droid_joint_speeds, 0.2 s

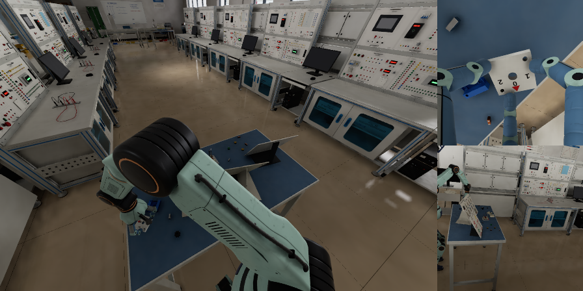R joints -34 40 96 -6 39 -48, 428 301 75, 0 0 -100, 6 100 0, 53, tips 0 -35 146, 30 17 146, -30 17 146. Torso joints 290. Base. Camera 41 164 748, 61 -41 -68, -56 -83 0

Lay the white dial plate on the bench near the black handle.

[0.42, 0.25, -0.61, 0.13, 0.34, -0.45, 0.73, 0.000, 0.000, 0.000, 0.000, 0.000, 0.000, 0.000, 0.000, 0.000, 0.000, 0.000, 0.000, 0.00]
